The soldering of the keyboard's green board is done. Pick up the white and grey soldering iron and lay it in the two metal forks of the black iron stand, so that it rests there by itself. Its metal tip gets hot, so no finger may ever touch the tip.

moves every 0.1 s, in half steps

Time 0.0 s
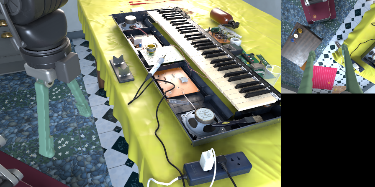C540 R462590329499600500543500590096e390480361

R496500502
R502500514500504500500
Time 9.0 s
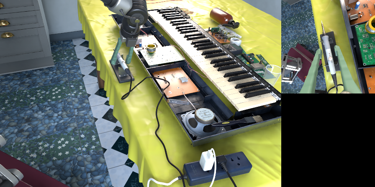C540 R476634465475592531593514533045e419533418

hold
hold
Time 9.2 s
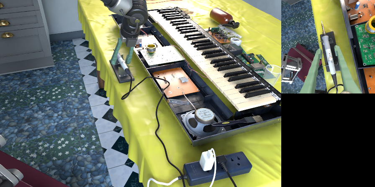C540 R476634465475592531593514533045e419533418

R497486498
R502466494
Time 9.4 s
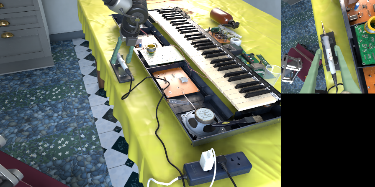C540 R476632464475592531593514533045e418532418

R504442491500500500526
R506424487
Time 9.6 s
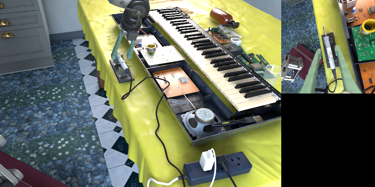C540 R477625463475592531593514533055e418529417

R508414486500500500540
R507414483500500500527
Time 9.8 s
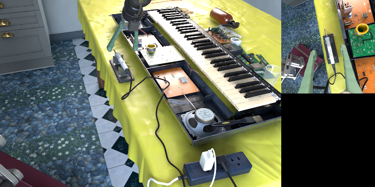C540 R479616461475592532593514533092e417525415

R506428485500500500509
R504446488
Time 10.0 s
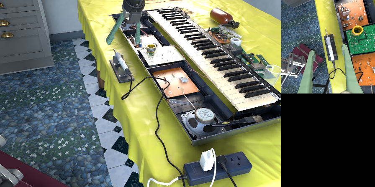C540 R480608460475592532594514533096e416521414

R500468493
hold
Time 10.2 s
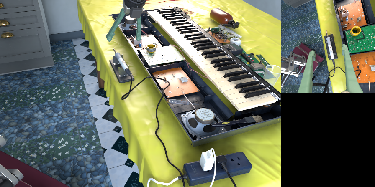C540 R481606459475592532593514533096e416520413

hold
R494500501
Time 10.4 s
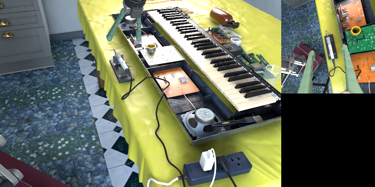C540 R481606459475592531593514533096e416520413

hold
hold
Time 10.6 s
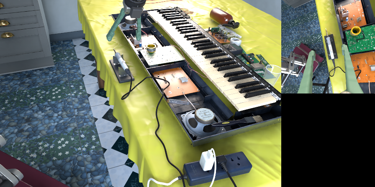C540 R481606459475592532593514533096e416520413

hold
hold
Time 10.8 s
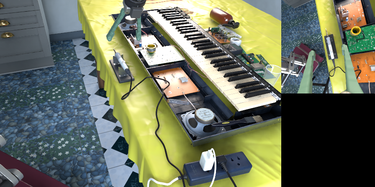C540 R481606459475592532593514533096e416520413

hold
hold
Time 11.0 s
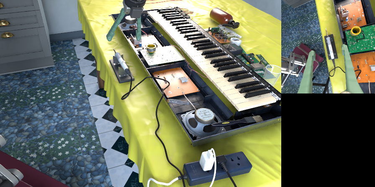C540 R481606459475592532593514533096e416520413

hold
hold
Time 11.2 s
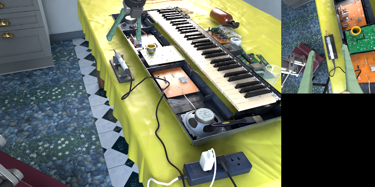C540 R481606459475592532593514533096e416520413

hold
hold
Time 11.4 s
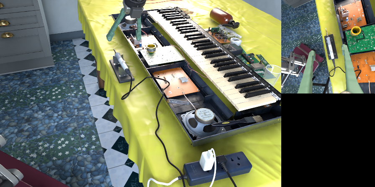C540 R481606459475592532593514533096e416520413

hold
hold
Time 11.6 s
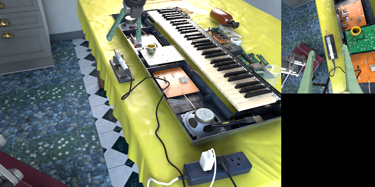C540 R481606459475592532593514533096e416520413

hold
hold
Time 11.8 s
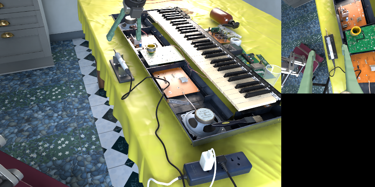C540 R481606459475592532593514533096e416520413

done
